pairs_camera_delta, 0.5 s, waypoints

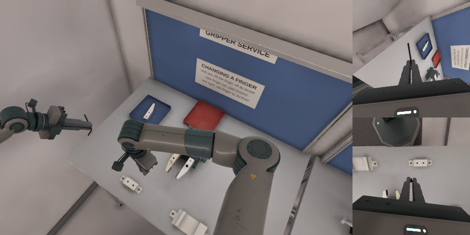R -122 200 852, 1 58 81, -73 -55 40, 9. L -367 34 928, 61 10 79, 59 -72 -36, 5. Base. Camera 906, -1 -58 -81

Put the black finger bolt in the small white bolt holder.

R: position x=-46 y=+48 z=+20 rotation rx=+0.6 ry=+19.4 rz=+27.2 grip=-9 | L: position x=+0 y=+0 z=+0 grip=-5 | base forward=+0 left=+0 turn_left=+0.0
